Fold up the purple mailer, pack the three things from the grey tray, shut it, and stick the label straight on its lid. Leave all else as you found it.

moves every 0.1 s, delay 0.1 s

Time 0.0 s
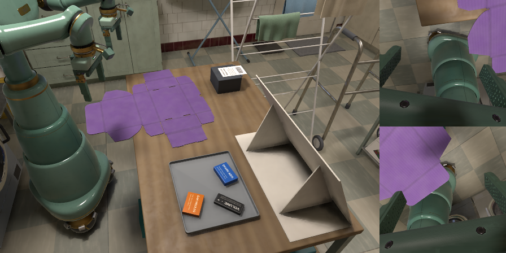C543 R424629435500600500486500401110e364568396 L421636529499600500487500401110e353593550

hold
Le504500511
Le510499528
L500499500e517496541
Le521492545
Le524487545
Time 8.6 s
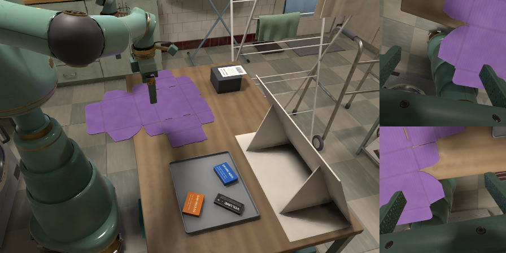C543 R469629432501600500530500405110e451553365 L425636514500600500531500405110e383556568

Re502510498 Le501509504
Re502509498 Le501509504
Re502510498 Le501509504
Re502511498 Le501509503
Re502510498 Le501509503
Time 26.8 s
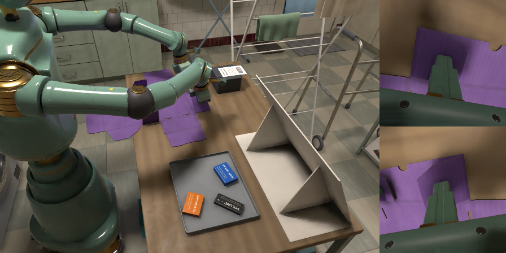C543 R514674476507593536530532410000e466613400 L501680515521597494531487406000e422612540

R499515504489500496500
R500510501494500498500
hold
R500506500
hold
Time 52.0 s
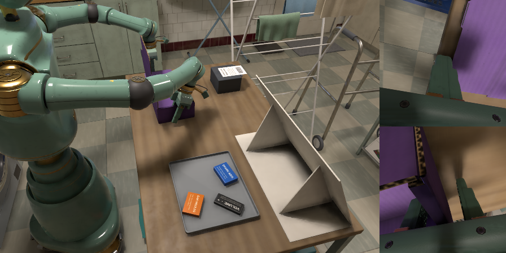C543 R485679455463591479527489404038e464614409 L455680550501600495528495404000e388616576

L504486490480500494500
L505486487480500494500
L507486480482500495500
L509488475484500495500
L510488474484500495500
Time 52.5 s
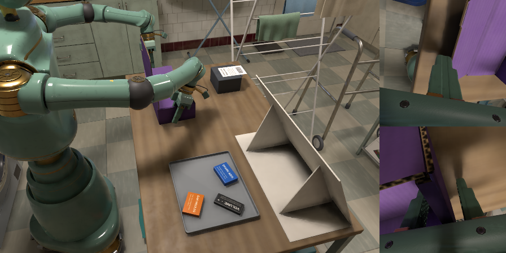C543 R485678455463590479526489404038e464614409 L457673545510593465526464411000e381617579

L508489476483500496500
L507490479483503500500
L506491481483506503520
L506486486484507506500
L504487487486509508500
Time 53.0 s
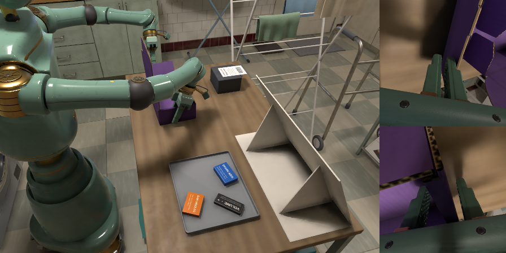C543 R485679454463590479526489404038e464614409 L460666535508579440521440423019e383620577

L505487486490511511500
L505489485494512513540
L507492482497512513540
L508497478499510512524e536501470
L510502469499506507500e527513472
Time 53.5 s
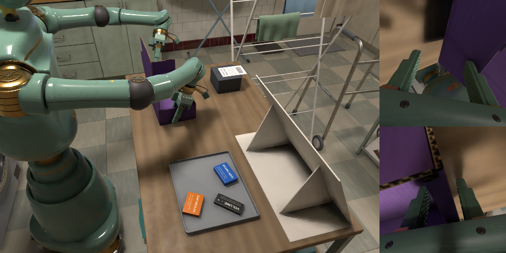C543 R485679455463590479526489404038e464614409 L462661528480569431520434428060e399618568

L512507463498502502493e517518477
L511508462
L510507465502500501492
L509506472508500502500
L507506480514500504500
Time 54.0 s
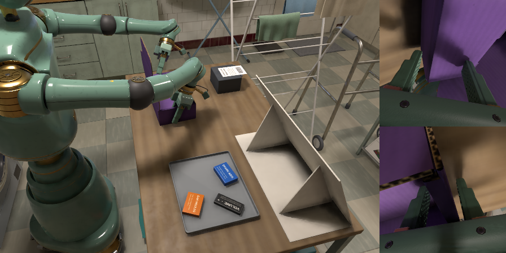C543 R485679455463590479526489404038e464614409 L467663510474568431521434427057e409623556

L504506489517500505500
L502506495518500506500
L501506499519500506500
L501506500519500506500
L500508500519500506500
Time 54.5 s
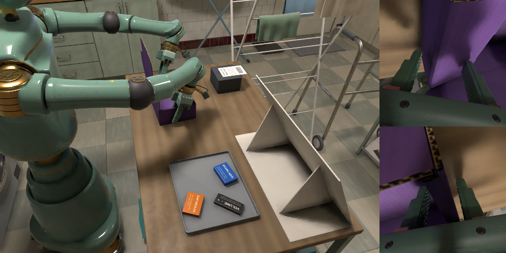C543 R485679455463590479526489404038e464614409 L469666505467583455526462411057e416618548

L500510500519501506492
L500513501519501506500
L500516503518500506488
L499522507514500505500
L499521507508500503500
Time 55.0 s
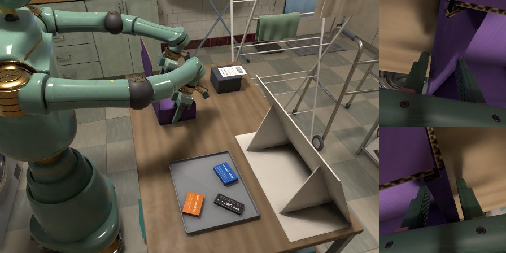C543 R485679455463590479527488404038e464614410 L469672506458589483528495404037e423613537

L499514505
L499506504502500500463
L499500505
L498496506
L498495507
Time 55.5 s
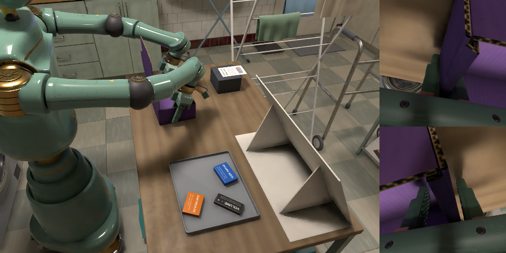C543 R485679455463590479527488404038e464614409 L468676508457589487529500404009e423615534

L497494509
hold
L499497505
hold
hold
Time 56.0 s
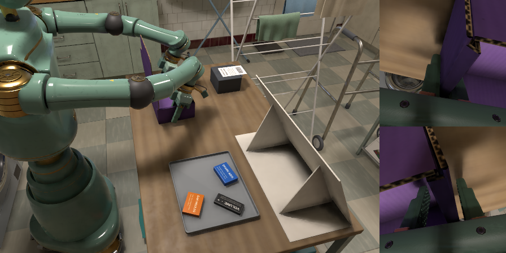C543 R484679455463590478529488405038e464614410 L467674510456589490529503404008e423614536

L500499503497501499515
L500499503497501499505
hold
hold
L499502502
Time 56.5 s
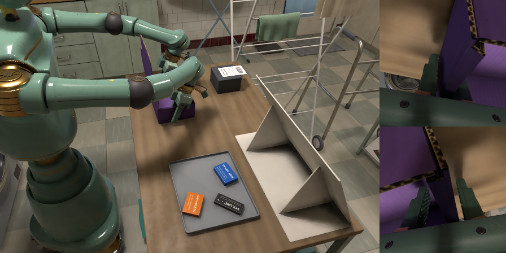C543 R484679455463590478529488405038e464614410 L467674510457589488528501404014e423614537

L499508501
L499514500
L500517499
L500516498
L500514499
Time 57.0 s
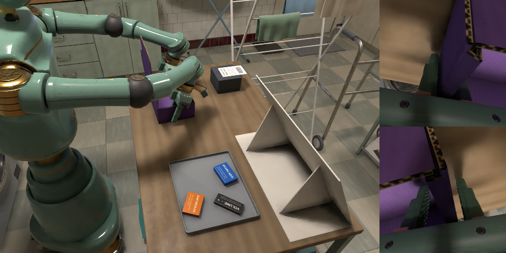C543 R484678456464590477529487405038e464614411 L467678510458590488528500404013e422616536

L498511499499500503487
L498509499499500504500
hold
hold
L497509498499500505529
L498510498
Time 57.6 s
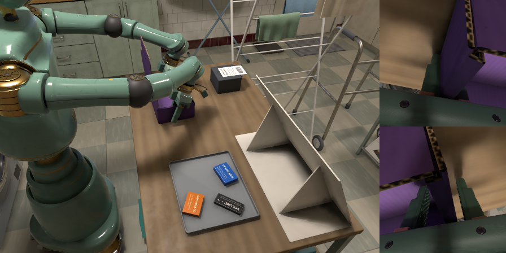C543 R484678456463590477529487405038e464614411 L468679510460591488528500404009e422617537

L497511498500500505500
L496512502506500507500
L495513505511500510500
L495512503509500510500
hold
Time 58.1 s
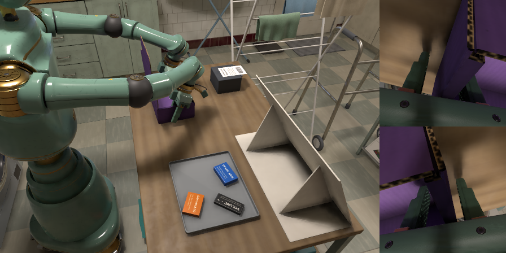C543 R484678455463590477529487405038e464614411 L468680511460592497529509405038e423616534

L495512500
hold
hold
hold
R500504496 L495511500
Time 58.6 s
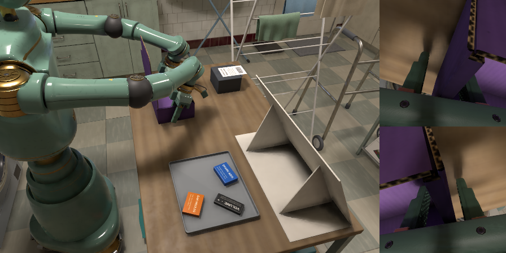C543 R484678455463590477529488405038e464614411 L468680511459591499530512405038e423616533

R499501495500503504500 L495509500500502508500
R498499495501503504500 L495508500
R500494496502503502500 L496507500499502507500
R510474503509501495500 L496506499
R520454510516498487492 L496506499499502507500
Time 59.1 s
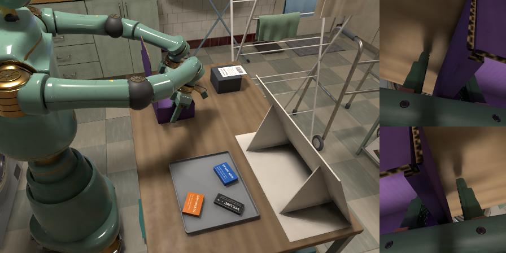C543 R484676454462590480527490404038e466611405 L468680512459591499529512405037e423616534

R521453509517488486500 L496505499
R516467505513475489500 L496504498
R511482503511462494500 L496503498
R507493500510454497500 L497503499498502505500
R504498499509450498500 L497502499
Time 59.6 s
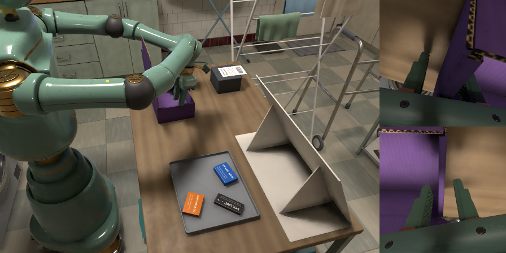C543 R492658457484599495564507423030e467606396 L468679512457590499528512405038e424616533

R502499499508449498500 L497501498
R501500500506449497500 L497501498499501503500
R500501500505448496500 L498500499
R500500500505448495500 L498499499
R500500500505449496500e497520496 L500495499498501500500
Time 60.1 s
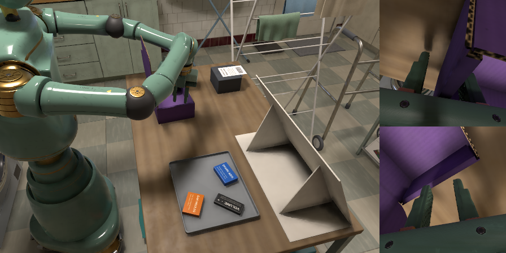C543 R493658457493600496600507497030e466612394 L468678512455590498527511404038e424615533

R500500500504449497500 L509477499496501491500
R499501500503448497500 L519457502494501482500
R498500501502448498500 L518450513497501481500
R498500500501448500500e495516506 L512456525500501485500
R500500500500448500500 L505467540502500491500
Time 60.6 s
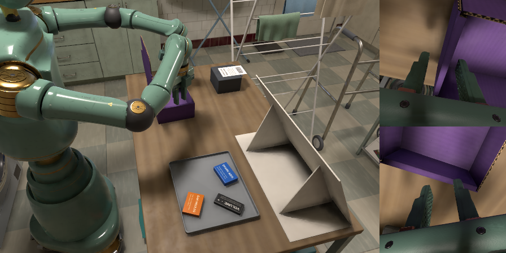C543 R493657457500600500561500579030e465621393 L473664514473596494526501404038e421608543

R500502500500449500500e498508504 L499475553501500495500
R499507502500454500500e499505502 L493478558501500497500
R499515503500462500500e497509502 L490478558501500496500
R498532502500477499500 L486479556502500494500
R498544501 L481479555503500492500
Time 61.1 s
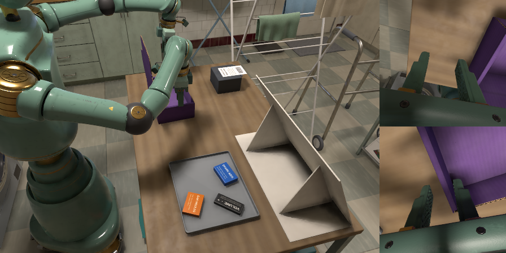C543 R493661458499600500480500598030e463626395 L473650540485599496526500404038e411600559

R499533500 L479479554503500491500
L480480550503500491500
L486487532502500494500
hold
L500500500
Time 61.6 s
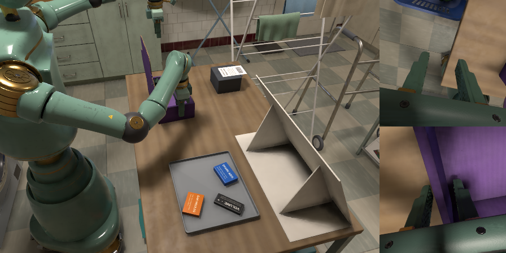C543 R492673458500600500473500596030e459635396 L464640565500600500526500404038e393598574

hold
hold
hold
R498500500
R498500500 L499500499
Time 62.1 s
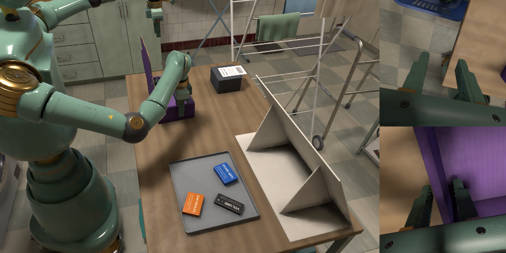C543 R492673458500600500473500596030e459635396 L464640565500600500526500403038e393598574

hold
hold
hold
R500499499500500500470
hold
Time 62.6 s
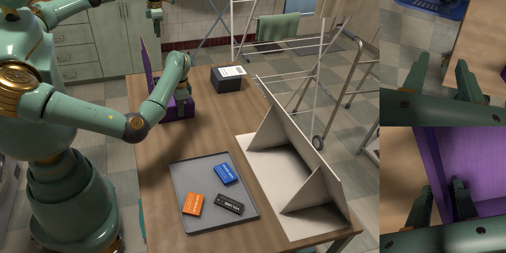C543 R492673458500600500473500596030e459635396 L464640565500600500526500403038e393598574

R499499500
hold
R499499500
R497496499500503500500
R493492497500508500500
R485492494500517500500
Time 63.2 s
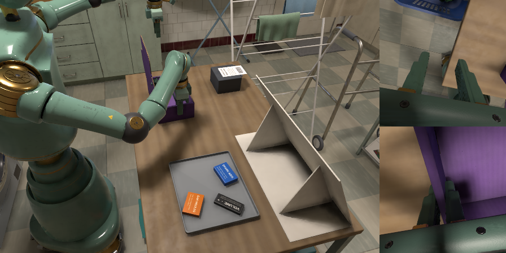C543 R492672458500600500475500597009e460634395 L464640565500600500526500403038e393598574

R479495492500524501500
R475498494501528501500
R474499496501529501500
R474499500500529501500e501496492 L499499500
R474499503500529501500
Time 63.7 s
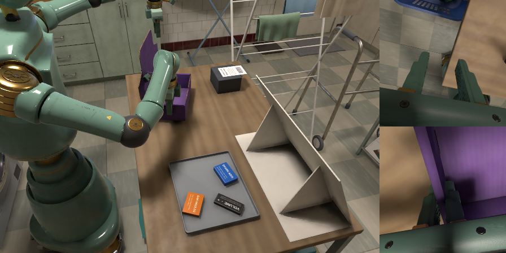C543 R481670455501600500517500599009e461631387 L464640565500600500526500403038e393598574

R475499506500529501500
R476499507501529501500
R477499510501528501500
R478499513500528500500
R481499517500529500500
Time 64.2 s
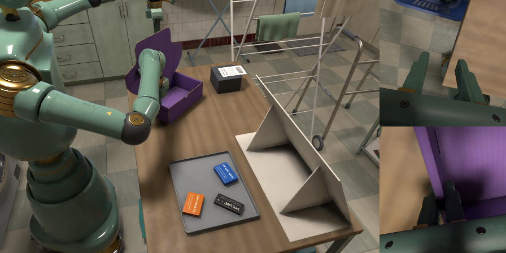C543 R469670458500600500565500576009e462627387 L464640565500600500526500403038e393598574

R484499519501529500500e502495517
R486499520501529500500
R488499521501528500500
R491499523501528500500
R493499525501528500500
